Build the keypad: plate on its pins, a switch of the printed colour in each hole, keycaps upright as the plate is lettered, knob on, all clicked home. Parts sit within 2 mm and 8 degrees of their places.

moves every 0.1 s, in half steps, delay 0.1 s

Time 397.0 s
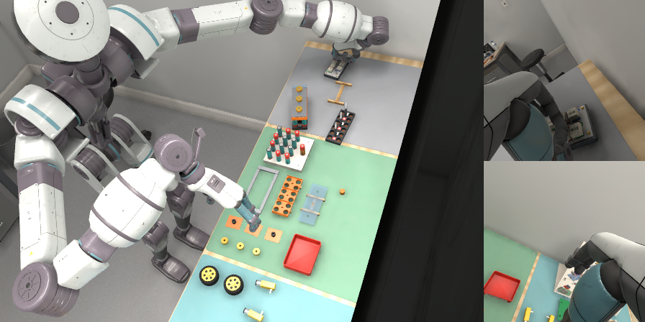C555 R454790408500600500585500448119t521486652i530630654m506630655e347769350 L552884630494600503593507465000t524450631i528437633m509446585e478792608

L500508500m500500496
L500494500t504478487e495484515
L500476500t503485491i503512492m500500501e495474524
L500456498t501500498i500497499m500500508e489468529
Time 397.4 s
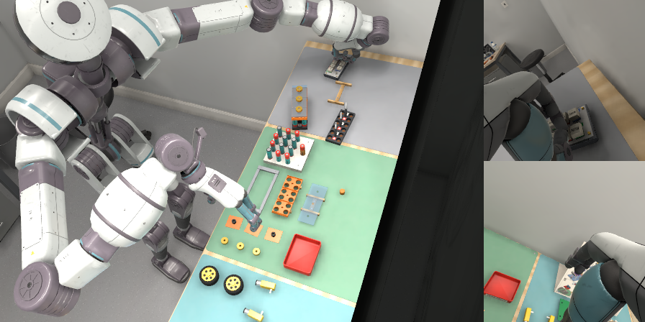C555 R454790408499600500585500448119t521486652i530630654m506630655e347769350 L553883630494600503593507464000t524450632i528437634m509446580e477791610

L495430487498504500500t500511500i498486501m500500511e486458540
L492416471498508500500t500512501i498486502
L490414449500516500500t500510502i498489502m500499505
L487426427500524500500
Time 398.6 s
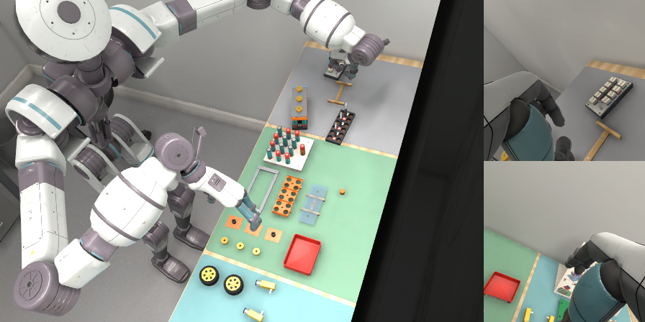C555 R454789408499600500585500448119t521486652i530630654m506630655e347768350 L546855583498600504564505423008t524462633i526421635m509446593e474774621

L483502387498534500500
L483502387498534500500e525502454
L483502387498534500500e527500450
L483500387498536500500e526502448
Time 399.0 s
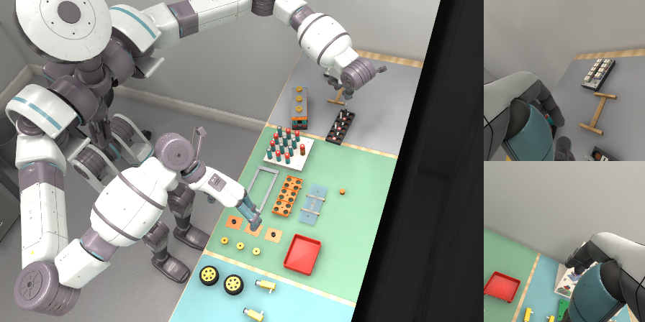C555 R454789408499600500585500448119t521486652i530630654m506630655e347769350 L543855563499600504546504411008t524462633i526421635m509446593e479775613

L483502385498536500500e527496443
L483502387498534500500e528484439
L485500387498534500500e527484433
L483500387496534501500e527476431
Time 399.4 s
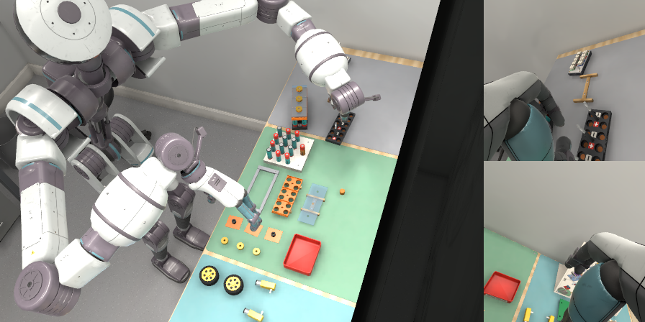C555 R454789408499600500585500448119t521486652i530630654m506630655e347769350 L539855536500600503519503402008t524462633i526421635m509446593e485774601

L483500387496534501500e526480427
L484502389498534500500e522490426
L484504389498534500500e518500427
L486510389498534498500e515504423
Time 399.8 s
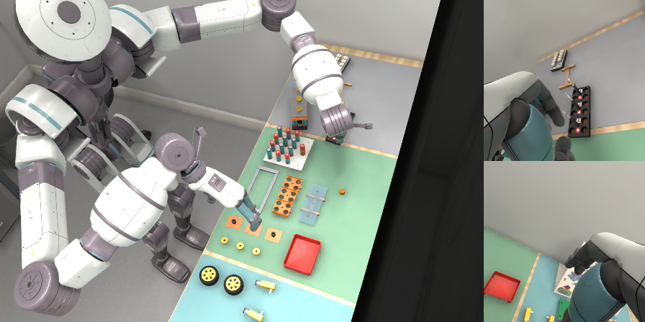C555 R454789408499600500585500448119t521486652i530630654m506630655e347769350 L535856512500600502494502400008t524462633i526421635m509446593e490771586

L484522391498534500500e513510422
L484532393498534500500e511514422
L486548401498532500500e505522425
L488566413498530498500e503530432
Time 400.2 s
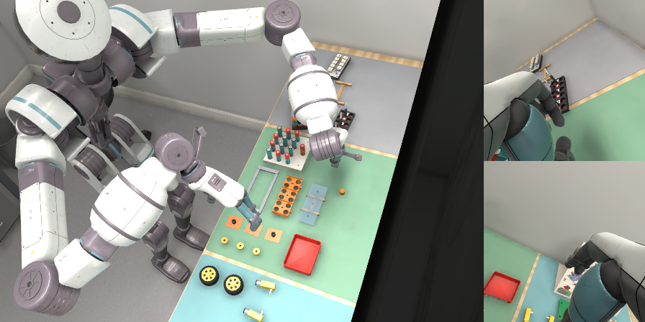C555 R454789408499600500585500448119t521486652i530630654m506630655e347768350 L532861490500600501470501405008t524462633i526421635m509446593e493772569

L493578434496522499500e497536444
L493590456498514500500e495544456
L498574478498508498500e494536473
L497556495
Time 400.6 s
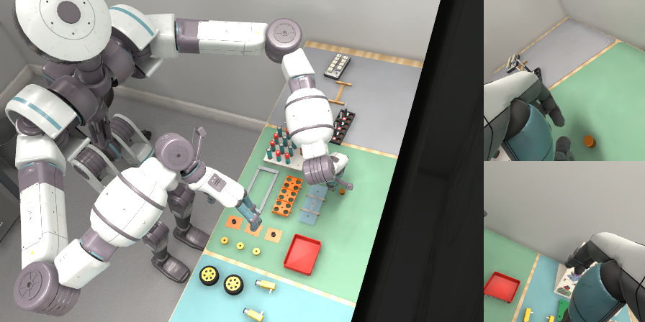C555 R454789408500600500585500448119t521486652i530630654m506630655e347768350 L530877477500600501457500410008t524462633i526421635m509446593e493779556

L502526502498500498500
hold
hold
hold
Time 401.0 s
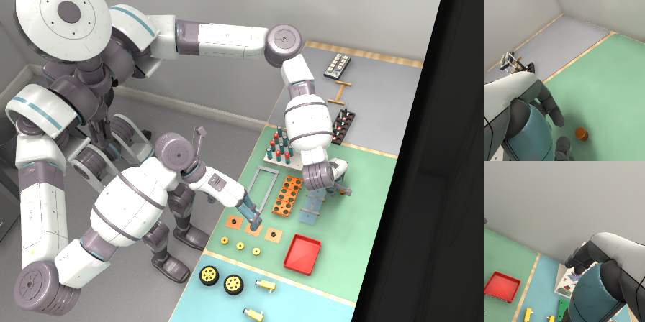C555 R454789409499600500585500448119t521486652i530630654m506630655e347769350 L530882477500600500456500410008t524462633i526421635m509446593e492783554

L513512493
L526524487
L526530487
L515526493
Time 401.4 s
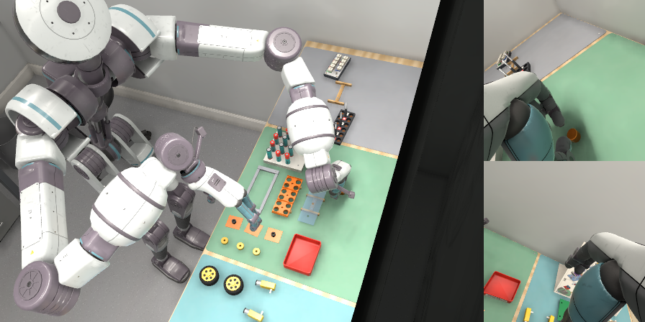C555 R454789409499600500585500448119t521486652i530630654m506630655e347769350 L534885475500600500456500410008t524462633i526421635m509446593e492785552

L504518499500500500500
L500506500
hold
Lt500496500i500502500
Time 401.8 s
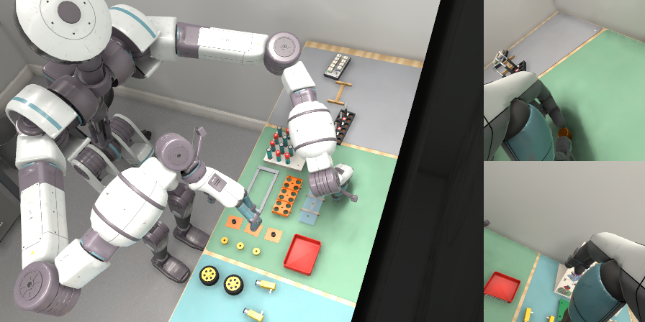C555 R454789408500600500585500448119t521486652i530630654m506630655e347769350 L535888474500600500456500410008t524462633i526421635m509446593e491787549

Lt500493500i501505500
hold
Li501505500
Lt500501499i500502499
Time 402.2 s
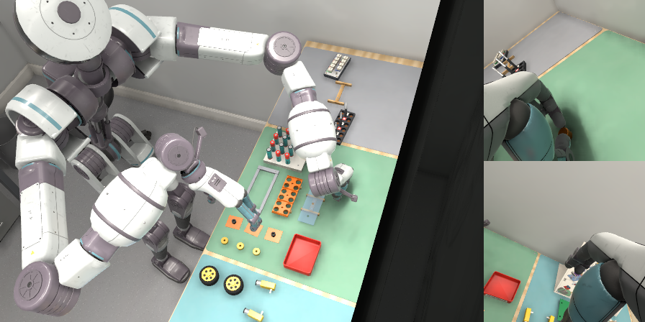C555 R454789408499600500585500448119t521486652i530630654m506630655e347769350 L535888474500600500456500410002t524457634i527424636m509446593e491787550

Lt501498498i501504498m500500498
Lt501495496i501506496m500501496
Lt501493497
L500500500t501492497i501507497m500500496
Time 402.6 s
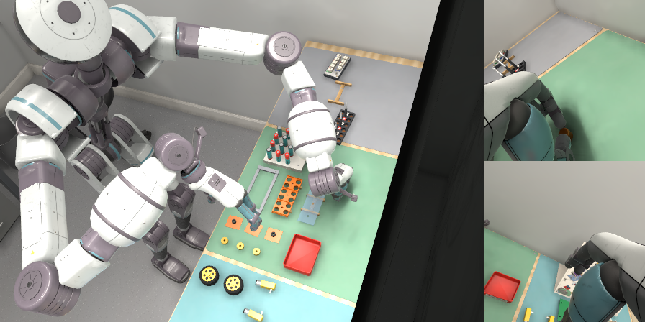C555 R454789408499600500585500448119t521486652i530630654m506630655e347769350 L535888474500600500456500410002t524459633i527426635m509446590e491787550

Lm500500496
Lm500500496
Lm500500496
hold
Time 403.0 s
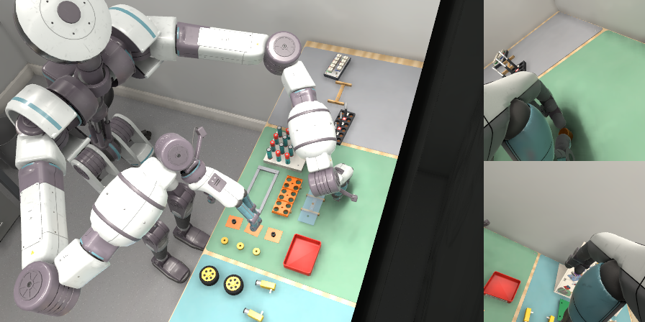C555 R454789408499600500585500448119t521486652i530630654m506630655e347769350 L535888474500600500456500410002t524458634i527426636m509446585e491787550

L500498500m500500496
L500482500
L500460502500502500500e506472509
L502432508500504500500m500499498e509456525
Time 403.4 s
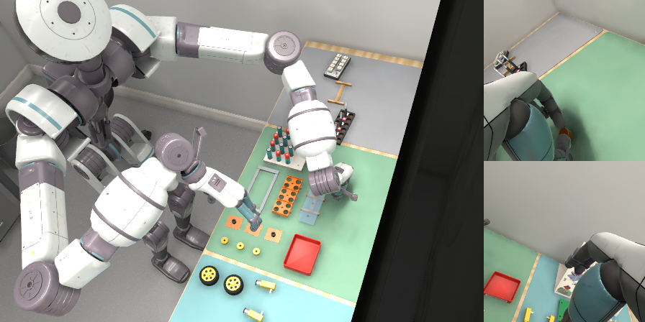C555 R454790408499600500585500448119t521486652i530630654m506630655e347769350 L535886474500600500456500410002t524458634i527426636m509446581e491787550

L500414520500508500500e511448543
L502406542500518502500e508442570
L504408560500528502500e505438593
L507424582500532500500e497442615
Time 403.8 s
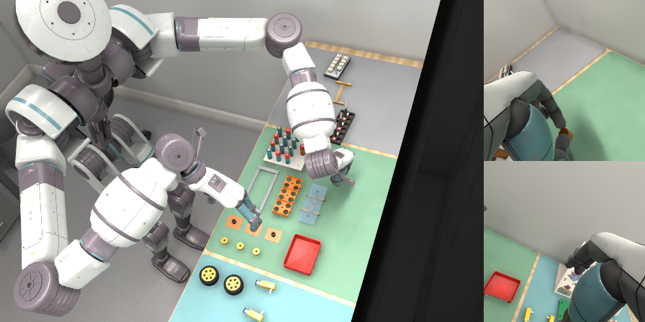C555 R454789408500600500585500448119t521486652i530630654m506630655e347769350 L535868480500600500448500415002t524458634i527426636m509445579e493776559

L503446597500536502500e487456627
L507460607500536502500e476464635
L508470611500536500500e465470640
L505488615500536500500e456480637
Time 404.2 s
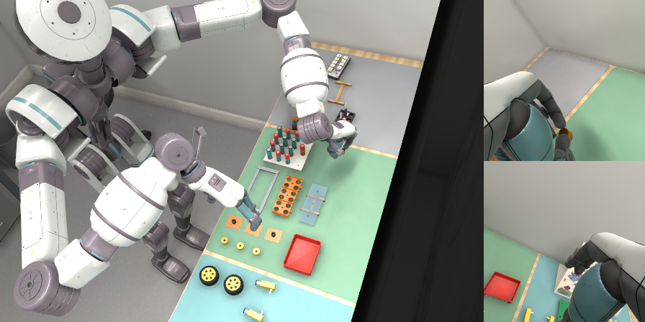C555 R454789408500600500585500448119t521486652i530630654m506630655e347769350 L537857500500600500428500431002t524458634i527426636m509445579e491766584

L507494615498536500500e446484637
L507498615498536502500e439490631
L507500615500536500500e430496628
L507500615500536500500e422498626
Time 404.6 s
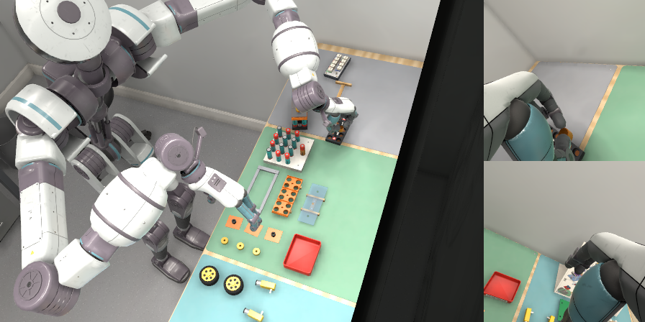C555 R454789408500600500585500448119t521486652i530630654m506630655e347769350 L538855524500600500412500452002t524458634i527426636m509445579e480763612

L507502615498536500500e413502622
L507500615498536500500e407502615
L507498615498536498500e403500605
L507502615498536500500
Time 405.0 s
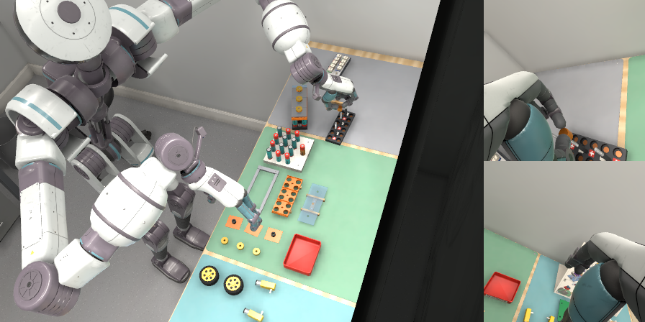C555 R454789408500600500585500448119t521486652i530630654m506630655e347769350 L540855545500600500404500473002t524458634i527426636m509445579e463763636

L509498615498536500500
L509500616498536500500
L509502616498536498500
L509502615498538498500
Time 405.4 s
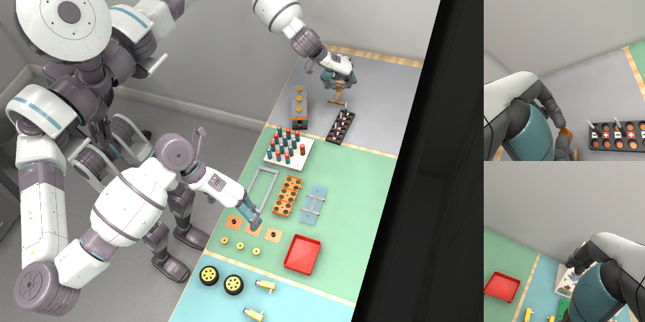C555 R454789408500600500585500448119t521486652i530630654m506630655e347769350 L541855572500600500400500503002t524458634i527426636m509445579e443764654

L509506615498536500500
L509514613498536500500
L510520608500536500500
L509534602500534500500e474504513
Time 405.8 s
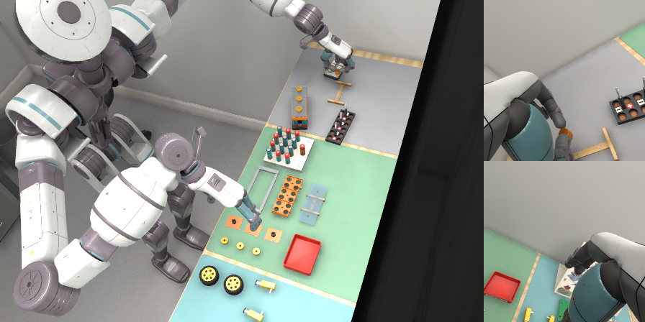C555 R454789408500600500585500448119t521486652i530630654m506630655e347769350 L543857595499600500404500529002t524458634i527426636m509445579e428764663

L509544594500530500500e485510507
L508562578500524498500e505506497
L505578562500518498500e521504492
L502576538500512500500
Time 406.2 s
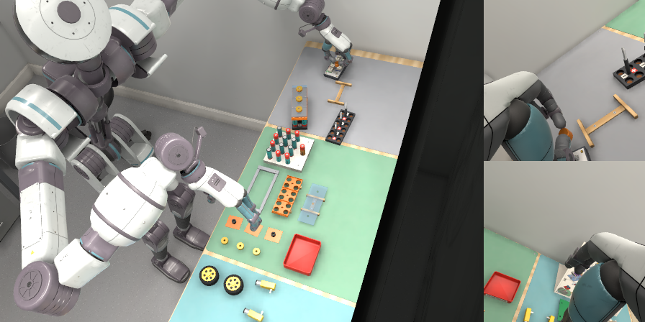C555 R454789409500600500585500448119t521486652i530630654m506630655e347769350 L545866612500600500411500546002t524458634i527426636m509445579e425765664

L502556518
L501534504
hold
hold
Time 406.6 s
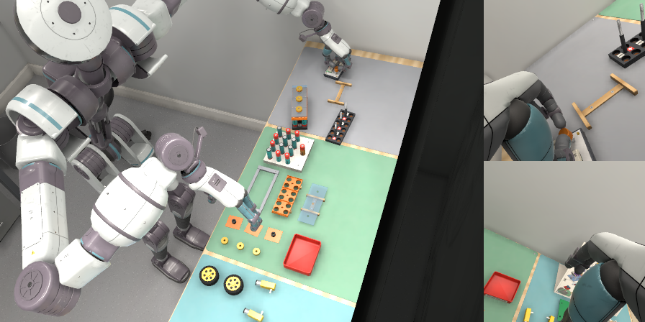C555 R454789408499600500585500448119t521486652i530630654m506630655e347769350 L545879617500600499414500550002t524458634i527426636m509445579e430766662

hold
L500502500
L500506500
L500510500
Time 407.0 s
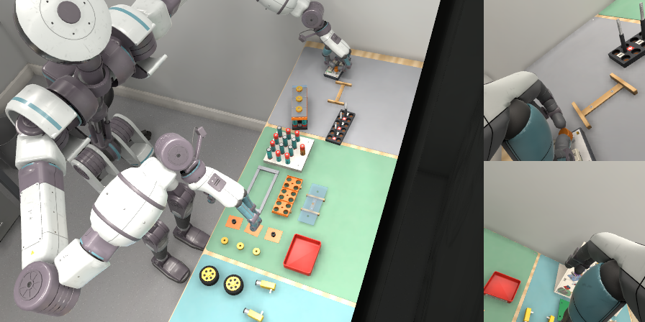C555 R454789408500600500585500448119t521486652i530630654m506630655e347769350 L545879617500600500414500550002t524458634i527426636m509445579e430766662

L500512500
L502512500
L502512500
L500512500
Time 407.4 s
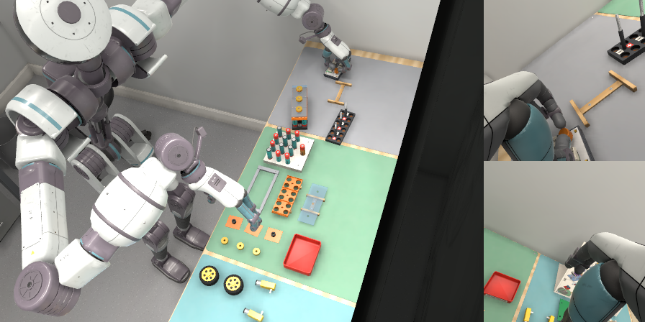C555 R454789408499600500585500448119t521486652i530630654m506630655e347769350 L545881617500600500414500550002t524458634i527426636m509445579e432766661

L498510500
L500506500
L500504500
hold
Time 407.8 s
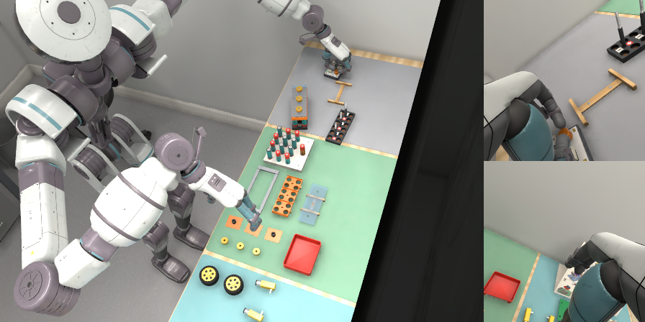C555 R454789408500600500585500448119t521486652i530630654m506630655e347769350 L545882617500600500414500550002t524458634i527426636m509445579e433766660

hold
Lt501496498i500503499
L498502500t500500501i500501500
L498500500t500501500i500499500
L500498500
